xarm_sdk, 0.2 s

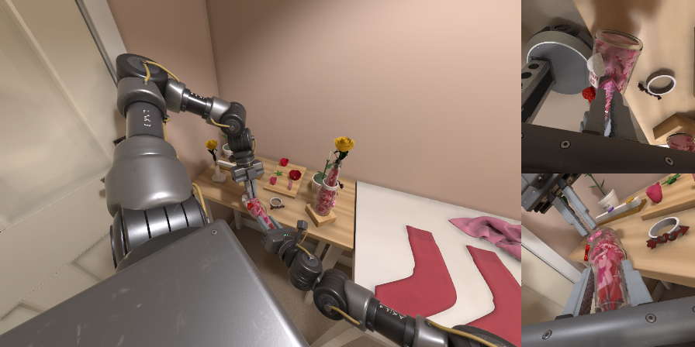R 335 362 51, 13 98 -16, 89 -19 -42, 36. L 346 461 92, -3 -33 -94, 99 -12 1, 8. Base. Head 54 39. Camera 100 70 568, 46 63 -63, 81 -59 0
right.set_servo_cartesian([334.8, 361.8, 51.1, -110.6, -63.0, 11.1])
right.set_gripper_position(281)
left.set_servo_cartesian([345.9, 460.8, 92.3, 179.3, 19.6, 82.7])
left.set_gripper_position(65)
base.move(0.0, 0.0, 0.0)
head.move(54.0, 39.1)

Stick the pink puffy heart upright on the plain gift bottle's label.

right.set_servo_cartesian([334.9, 361.8, 51.2, -110.8, -63.0, 11.1])
right.set_gripper_position(210)
left.set_servo_cartesian([345.4, 460.3, 88.0, 179.2, 19.5, 82.6])
left.set_gripper_position(71)
